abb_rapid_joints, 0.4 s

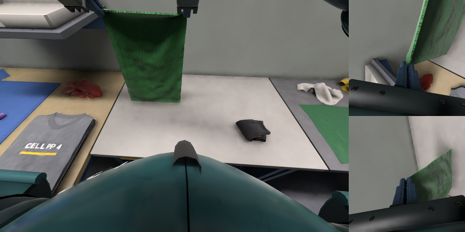R joints 111 12 -81 84 -114 92 -20, 569 0 1209, 70 0 -71, -71 1 -70, 3. L joints 104 53 -72 101 71 -87 -44, 567 262 1208, 71 0 -71, -71 0 -71, 4. Torso joints 384. Base. Head 4 52. Camera 105 5 1305, 61 4 -79, 7 -100 0
T_ROB_R: MoveAbsJ [110.9,11.9,-80.5,83.9,-113.6,91.7,-19.9], vmax, fine, tool0;
T_ROB_R: g_MoveTo 3.5;
T_ROB_L: MoveAbsJ [104.4,52.5,-72.1,100.8,70.8,-86.6,-44.0], vmax, fine, tool0;
T_ROB_L: g_MoveTo 3.6;
Set_torso [384.2];
Set_base [0.0,0.0,0.0];
Set_head [4.0,52.0];

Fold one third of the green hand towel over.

T_ROB_R: MoveAbsJ [108.7,13.9,-79.8,92.4,-109.8,95.7,-13.6], vmax, fine, tool0;
T_ROB_R: g_MoveTo 0.0;
T_ROB_L: MoveAbsJ [102.3,56.8,-71.8,109.4,74.3,-90.3,-39.9], vmax, fine, tool0;
T_ROB_L: g_MoveTo 0.0;
Set_head [3.9,52.0];
